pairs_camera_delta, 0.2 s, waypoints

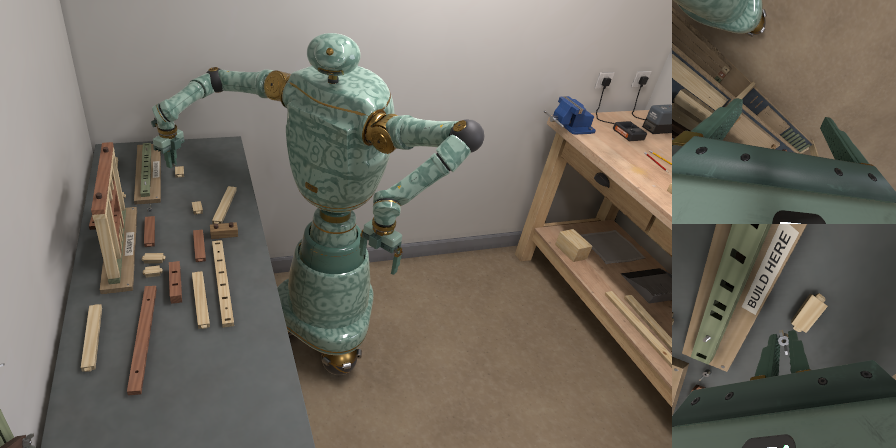R -620 -229 2092, -8 79 60, 50 -49 71, 14. L 130 112 1695, -7 80 59, 75 43 -50, 110. Base. Camera 2021, 7 -80 -60

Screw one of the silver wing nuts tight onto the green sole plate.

R: position x=-26 y=-22 z=+17 rotation rx=+0.0 ry=+0.0 rz=+0.0 grip=-14 | L: position x=+0 y=+0 z=+0 | base forward=+0 left=+0 turn_left=+0.0
